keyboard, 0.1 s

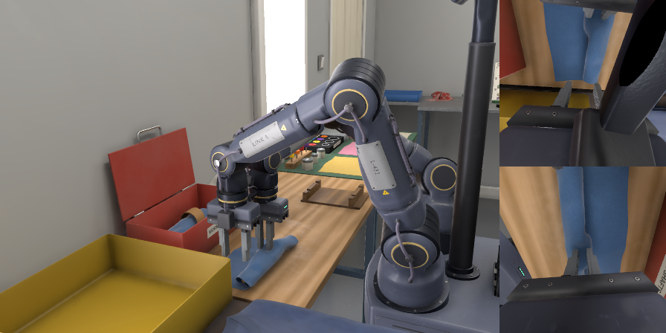R 20 511 1056, 0 100 0, -89 0 46, 15. L -49 480 950, 0 100 0, 89 0 -46, 42. Camera 560, -1 28 96, 100 4 0

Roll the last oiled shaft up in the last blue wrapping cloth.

-
